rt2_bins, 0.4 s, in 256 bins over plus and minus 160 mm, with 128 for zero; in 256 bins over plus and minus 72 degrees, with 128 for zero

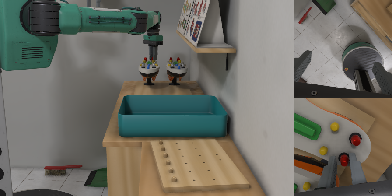R 739 54 164, 1 0 -100, -6 100 0, 23. L 552 373 437, 0 0 -100, 0 -100 0, 110. Base. Camera -349 -1546 431, 53 81 -24, 84 -55 0

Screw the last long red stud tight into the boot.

0 128 128 128 128 128 133 255 128 128 128 128 128 128 0 128 128 128
